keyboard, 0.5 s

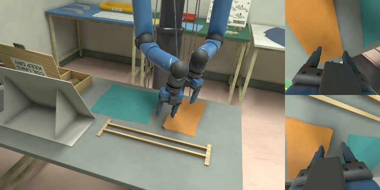R 134 625 896, -15 99 2, -98 -15 -11, 59. L 251 618 1042, -12 99 9, -62 -15 77, 70. Base. Camera 672, 3 51 86, 100 -5 0

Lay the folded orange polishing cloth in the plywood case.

R> d34 r13 w52 i2 q42 l6 z16 L> d35 r13 s80 k5 e42 l2 z3
